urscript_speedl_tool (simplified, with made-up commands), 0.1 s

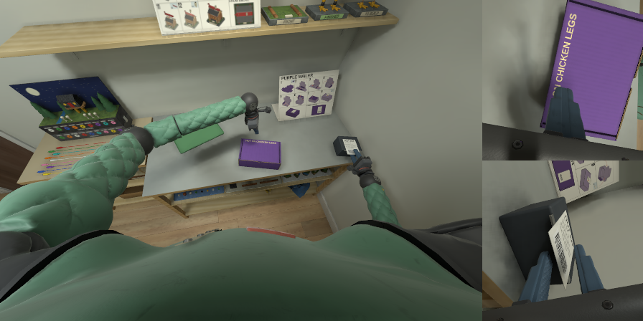R 674 809 530, 6 17 98, 1 -99 17, 29. L 88 712 616, 26 97 -3, -11 0 -99, 0. Base. Camera 888, 0 86 51, 100 0 0

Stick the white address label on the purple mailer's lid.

right: speedl(in_tool([0.001, 0.001, -0.004, 0.00, 0.00, 0.00]), a=5)
right: rq_move(255)
left: speedl(in_tool([-0.001, 0.004, -0.004, 0.00, 0.00, 0.00]), a=5)
left: rq_move(255)
set_base([0.000, 0.000, 0.00])
